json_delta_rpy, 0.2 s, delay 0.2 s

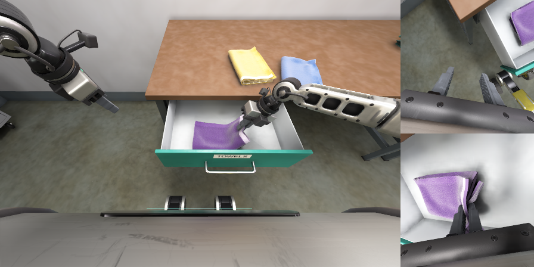R 421 -169 725, 0 39 -92, 2 -92 -39, 8. L 396 273 892, 25 -7 -97, -68 -72 -13, 53. Base. Head 0 58. Camera 109 0 1177, 53 0 -85, 0 -100 0

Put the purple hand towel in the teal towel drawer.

{"right": {"position": {"x": 0.1, "y": -12.7, "z": -14.7}, "rotation": {"roll": -0.3, "pitch": -0.2, "yaw": -0.1}, "grip": 0.04}}
